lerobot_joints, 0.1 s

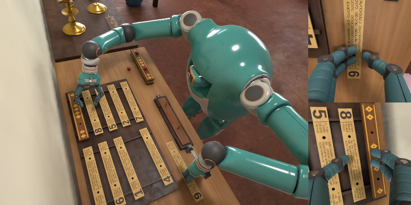R joints 82 48 -37 88 -107 82 -130, 629 -110 78, 27 37 -89, 96 -10 25, 41, tips 0 -30 145, 12 29 147, -12 29 147. L joints 69 106 -57 137 -89 70 -127, 335 339 28, -1 0 -100, -100 0 1, 9, tips 0 13 146, 12 -13 148, -12 -14 148. Torso joints 399. Base. Camera 644 444 793, -33 -51 -80, -91 41 11
{"right_j1.pos": 81.8, "right_j2.pos": 48.3, "right_j3.pos": -37.0, "right_j4.pos": 87.8, "right_j5.pos": -107.3, "right_j6.pos": 81.5, "right_j7.pos": -129.8, "right_grip.pos": 33, "right_thumb_x.pos": 0.0, "right_thumb_y.pos": -29.8, "right_thumb_z.pos": 145.3, "right_index_x.pos": 11.5, "right_index_y.pos": 28.7, "right_index_z.pos": 146.7, "right_middle_x.pos": -11.5, "right_middle_y.pos": 28.7, "right_middle_z.pos": 146.7, "left_j1.pos": 69.2, "left_j2.pos": 106.4, "left_j3.pos": -57.4, "left_j4.pos": 137.5, "left_j5.pos": -89.2, "left_j6.pos": 69.9, "left_j7.pos": -126.9, "left_grip.pos": 8, "left_thumb_x.pos": 0.0, "left_thumb_y.pos": 13.1, "left_thumb_z.pos": 145.6, "left_index_x.pos": 11.5, "left_index_y.pos": -12.9, "left_index_z.pos": 147.6, "left_middle_x.pos": -11.5, "left_middle_y.pos": -14.1, "left_middle_z.pos": 148.0, "t1.pos": 399.2, "forward.pos": 0.0, "left.pos": 0.0, "turn_left.pos": 0.0}

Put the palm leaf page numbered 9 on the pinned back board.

{"right_j1.pos": 81.8, "right_j2.pos": 48.2, "right_j3.pos": -37.1, "right_j4.pos": 87.7, "right_j5.pos": -107.3, "right_j6.pos": 81.5, "right_j7.pos": -129.9, "right_grip.pos": 33, "right_thumb_x.pos": 0.0, "right_thumb_y.pos": -30.1, "right_thumb_z.pos": 145.3, "right_index_x.pos": 11.5, "right_index_y.pos": 28.8, "right_index_z.pos": 146.6, "right_middle_x.pos": -11.5, "right_middle_y.pos": 28.8, "right_middle_z.pos": 146.6, "left_j1.pos": 72.0, "left_j2.pos": 104.8, "left_j3.pos": -54.8, "left_j4.pos": 138.1, "left_j5.pos": -86.3, "left_j6.pos": 74.3, "left_j7.pos": -124.5, "left_grip.pos": 6, "left_thumb_x.pos": 0.0, "left_thumb_y.pos": 12.9, "left_thumb_z.pos": 145.5, "left_index_x.pos": 11.5, "left_index_y.pos": -12.6, "left_index_z.pos": 146.4, "left_middle_x.pos": -11.5, "left_middle_y.pos": -12.2, "left_middle_z.pos": 147.5, "t1.pos": 399.3, "forward.pos": 0.0, "left.pos": -0.2, "turn_left.pos": 0.0}
